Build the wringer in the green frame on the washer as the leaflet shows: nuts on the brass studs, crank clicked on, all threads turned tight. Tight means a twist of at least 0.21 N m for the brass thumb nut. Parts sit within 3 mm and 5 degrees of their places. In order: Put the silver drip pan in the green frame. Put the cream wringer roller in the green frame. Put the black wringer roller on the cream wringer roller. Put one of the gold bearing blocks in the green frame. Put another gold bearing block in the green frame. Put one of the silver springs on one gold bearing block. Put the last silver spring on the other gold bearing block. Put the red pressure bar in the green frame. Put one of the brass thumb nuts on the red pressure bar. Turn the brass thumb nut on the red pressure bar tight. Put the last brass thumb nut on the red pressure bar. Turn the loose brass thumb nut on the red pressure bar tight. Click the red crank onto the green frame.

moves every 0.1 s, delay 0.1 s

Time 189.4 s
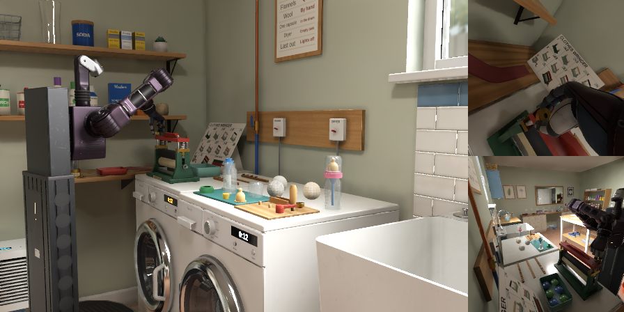C505 R402521804499600500567500574021t513522605i519554605m506557605r492535549l482535544e421461730

R498500501500506500500
Rt502509498i499498499m499495498
Rt502507499i499499500m499495499
Rt503510498i499498500m499494498
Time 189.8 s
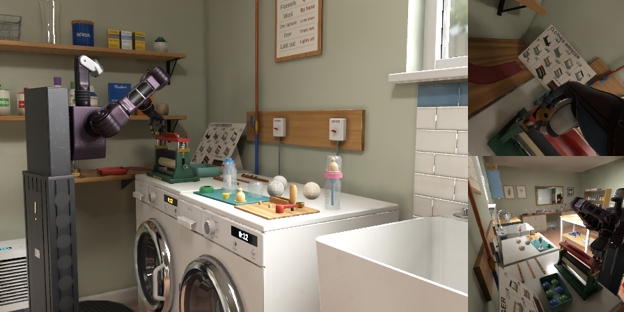C505 R402521804499600501576500565021t512522605i520554604m506558605r492536548l482535543e417459731

Rt503508498
Rt501504499i500499500m500497499
Rt499500500i500500499m501500500
Rt500498500i500502500m500502500
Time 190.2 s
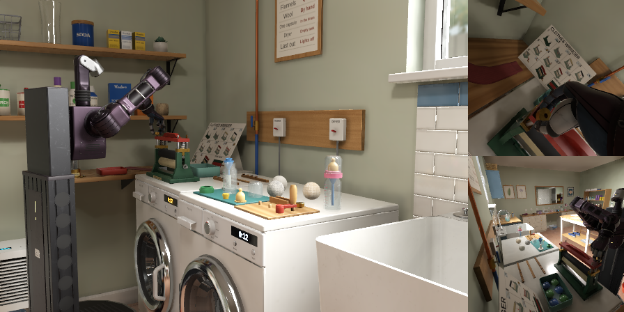C505 R402521804499600501576500565022t512521605i519555605m505558605r492536547l482535543e417459731

Rt500496500i500504500m500504500
Rt501489500i500511501m500511500r500500501l500500501
R499500500t500480500i500520501m500520500l500499503
Rt500483500m500516500r500497504
Ri501512500r500497504l500498505
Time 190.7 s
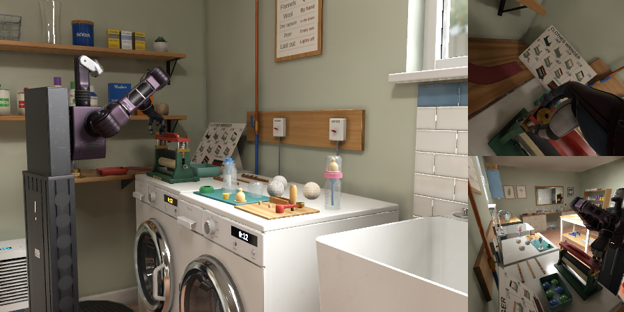C505 R402521805499600501576500565043t512511605i519566606m505569606r492536548l482535544e417459732

Rr500498505
hold
R500500500500495500500m500503500r500501503
R501500499500483499500t500501500r500500502l501500501e510502490
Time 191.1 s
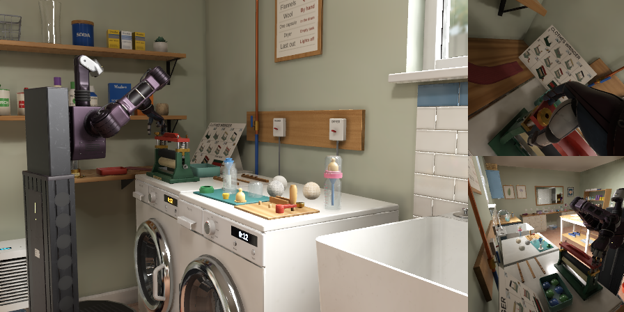C505 R401521805499600501576500566064t512500605i520577606m506577605r492533553l482533549e417459732

R500500499500471499500
R500500498500462500500m500499500
R500500499500457500500
R501500499500456500500
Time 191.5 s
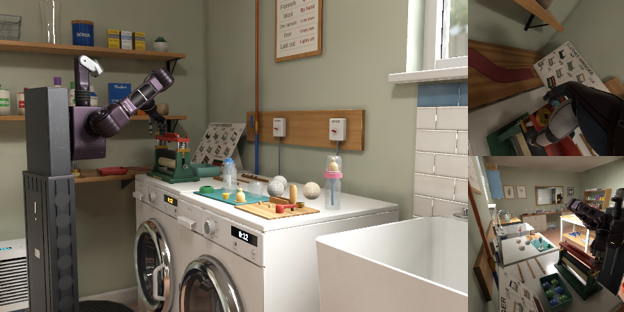C505 R402521804500600500548500588064t512501605i520577606m505579605r492534555l482533550e425462726

R500500500500459500500e523524488
R499500502500464500500
R498500506500474500500
R497500511500487500500
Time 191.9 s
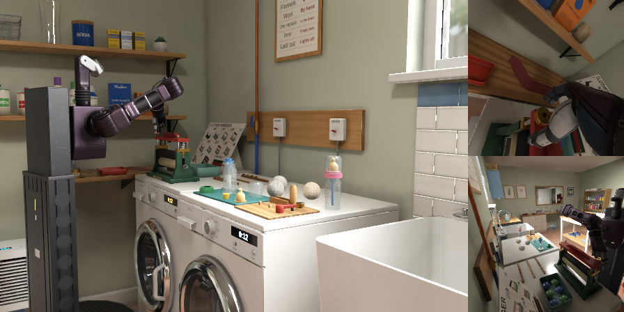C505 R402521804500600500493500600064t512501605i520577606m505578605r492533555l482533550e434472721

R496500514
R495500514
R493500511
R490500507
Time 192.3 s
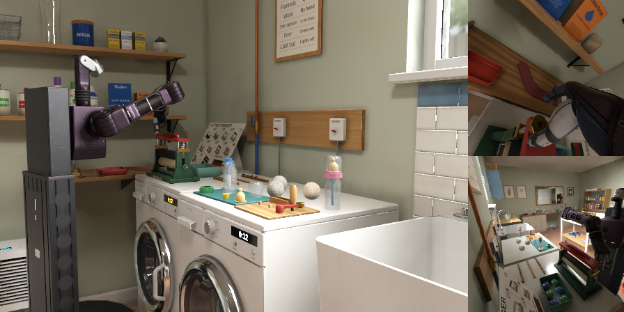C505 R402521809500600500482500598067t512498604i520577606m505578605r492533555l482533550e434475725

R488499507t502507501
R488499510t503510501
R492499513t502511501
R498500514t499512501
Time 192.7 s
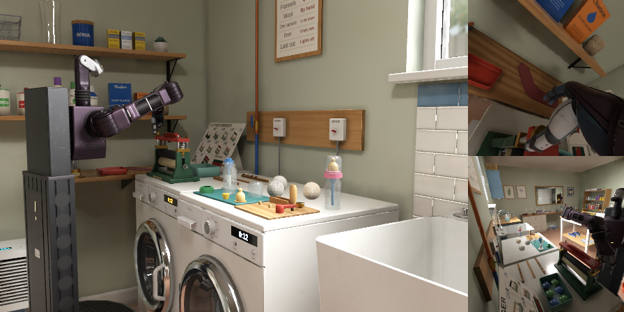C505 R398521811500600500482500598071t515494604i520577606m505578605r492533555l482533550e432475729

R504501512t496511501
R508501509
R511501505t493504500
R513500501
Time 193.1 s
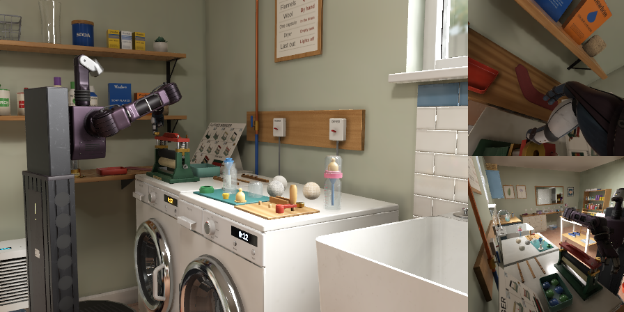C505 R398521816500600500482500598058t517507605i520577606m505578605r492533555l482533550e430476732

R511500496t495498500e503499494
R508500492t496494500
R505500489t497492500
R501500487t499489499
